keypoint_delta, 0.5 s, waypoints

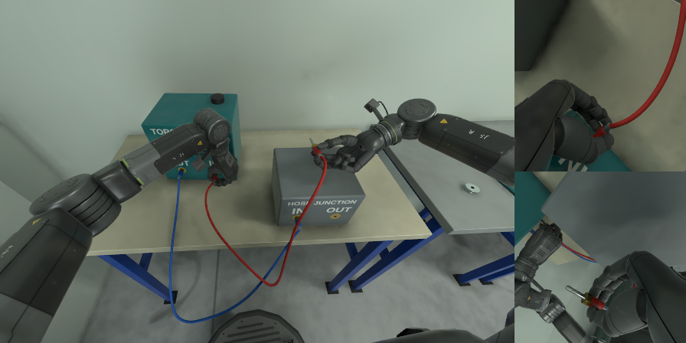R 149 315 360, -95 -20 -25, -20 98 -5, 10, tips 15 33 124, 24 57 125, 7 58 124, -10 43 56, -22 42 51. L -140 501 432, -56 80 21, -80 -59 13, 8, tips 16 -34 124, 23 -56 126, 5 -58 124, -10 -42 56, -22 -42 51. Base. Head -9 46. Camera 562, 0 73 68, 100 0 0

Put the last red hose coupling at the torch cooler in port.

R500500500498509499502490500t502519493i499492497m499489494r500500500l500500500 L500500505507504503494495505t501479492i498512495m500509496r500501501l500500500 B500500500
